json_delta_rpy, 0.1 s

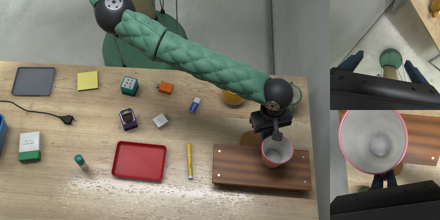R 1061 -19 100, 16 -4 -99, -26 -97 0, 10. L 580 275 345, 0 0 -100, 0 -100 0, 110. Camera 1362 -470 1207, -43 17 -89, 46 88 -5

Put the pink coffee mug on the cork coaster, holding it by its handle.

{"right": {"position": {"x": -0.6, "y": -0.1, "z": 0.2}, "rotation": {"roll": 0.1, "pitch": -0.2, "yaw": 0.0}, "grip": 0.00}, "left": {"position": {"x": 0.0, "y": -0.1, "z": 0.0}}}
